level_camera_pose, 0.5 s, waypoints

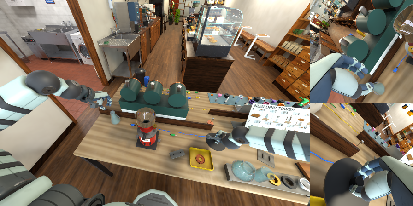R 389 635 301, 0 100 1, 56 0 83, 16, tips 13 24 104, 20 51 105, 6 53 105, -8 35 47. L -255 405 379, 0 100 -1, -35 -1 -94, 20, tips 13 -23 104, 20 -55 105, 5 -55 105, -8 -34 55. Base. Head 10 45. Camera 1563, 0 71 71, 100 0 0
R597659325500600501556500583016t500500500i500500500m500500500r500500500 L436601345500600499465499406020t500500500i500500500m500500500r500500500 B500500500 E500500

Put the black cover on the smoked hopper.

R572639329500600500539500592001t502523491i498490496m499487494r500501499 L436601345500600499466499406020i499500500m500499500
